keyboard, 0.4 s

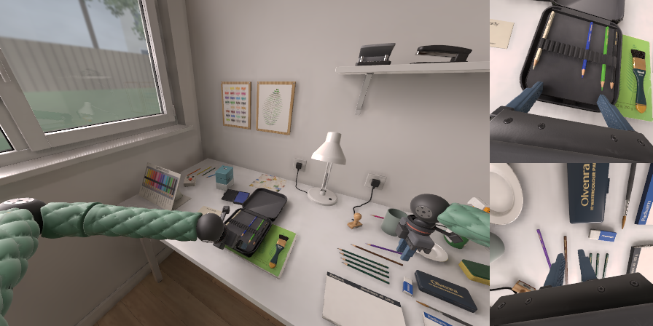R 574 568 426, -1 100 0, -34 0 -94, 26. L -51 589 503, 29 83 48, 86 0 -51, 104. Base. Camera 640, 0 43 90, 100 0 0

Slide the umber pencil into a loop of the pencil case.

R> d20 f4 s3 e11
